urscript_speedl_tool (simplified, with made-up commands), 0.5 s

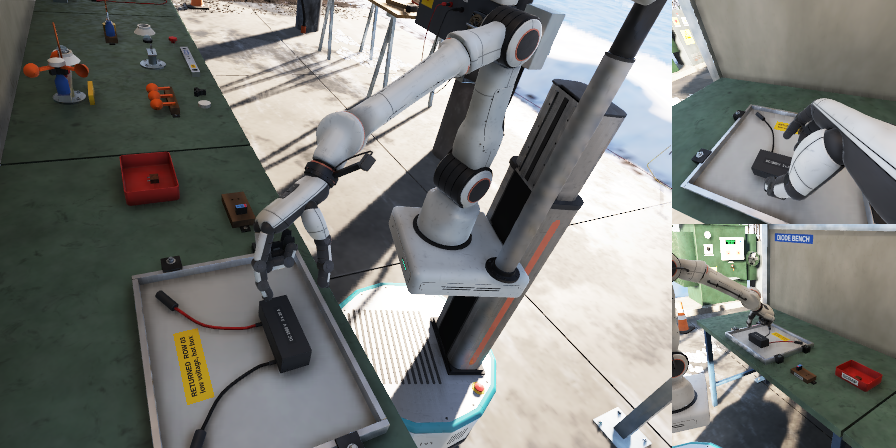R 13 576 537, 23 83 -51, -91 0 -40, 56, tips 21 13 177, 21 119 178, 9 62 106, -14 58 96, -30 56 84. Camera 716, 9 62 78, 99 -15 0

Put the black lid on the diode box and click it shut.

speedl(in_tool([0.039, -0.036, -0.084, 0.00, 0.00, 0.00]), a=5)
rq_move(130)
set_thumb([0.000, -0.011, -0.001])
set_index([0.000, 0.011, 0.000])
set_middle([0.000, 0.000, 0.000])
set_ring([0.000, -0.002, -0.002])
set_little([0.000, 0.000, 0.000])
